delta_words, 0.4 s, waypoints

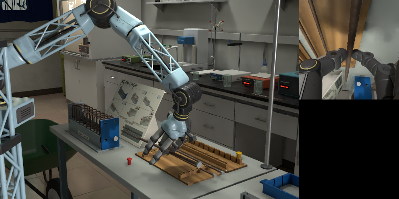R 81 541 1422, -20 91 37, -83 5 -55, 5, tips 0 -15 175, 30 107 171, 0 13 177, -30 95 176. Base. Camera 621, 0 23 97, 100 0 0

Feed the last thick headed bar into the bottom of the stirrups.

R left 55 down 7 near 30 tipaway 1 tipleft 2 close 5t500524487i500501499m500462478r500500500
